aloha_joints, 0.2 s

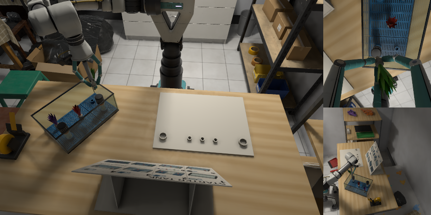R joints 114 61 -89 98 -79 100 6, 533 -275 182, 4 5 -100, -85 -52 -6, 16, tips 0 -11 199, 16 9 199, -11 7 199. Torso joints 239. Base. Camera 1092 98 795, -61 -10 -79, -14 99 -2
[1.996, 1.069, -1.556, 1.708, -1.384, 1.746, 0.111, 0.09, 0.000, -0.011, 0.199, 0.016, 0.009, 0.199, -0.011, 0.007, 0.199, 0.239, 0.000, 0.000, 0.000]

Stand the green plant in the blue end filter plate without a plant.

[1.999, 1.051, -1.594, 1.526, -1.309, 1.945, -0.288, 0.01, 0.000, -0.002, 0.195, 0.002, 0.001, 0.194, 0.002, 0.001, 0.194, 0.239, 0.000, 0.000, 0.000]
